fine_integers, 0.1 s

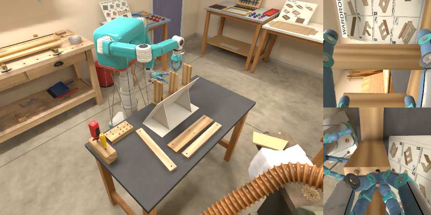R 488 -57 258, 0 -2 -100, 38 -93 2, 2, tips 0 -6 123, 7 0 123, 0 9 123, -8 0 123. L 405 -31 112, 94 -35 1, -24 -67 -71, 126, tips 0 73 123, 72 0 123, 0 -73 123, -73 0 123. Base. Camera 886 -1359 1033, -28 71 -65, 93 37 1
48841,-5714,25821,30657,6026,-21,189,0,-635,12281,732,0,12252,0,894,12332,-834,0,12332,40549,-3061,11168,-16983,10924,-19985,12610,0,7314,12314,7243,0,12330,0,-7276,12332,-7250,0,12337,0,0,0

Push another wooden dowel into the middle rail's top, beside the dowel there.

48844,-5894,24893,30549,5989,2,33,0,743,11466,-718,200,11351,0,-1310,10923,1263,200,10934,40541,-3048,11168,-16984,10923,-19984,12610,0,7284,12363,7269,0,12352,0,-7266,12339,-7255,0,12357,-7,-2,0
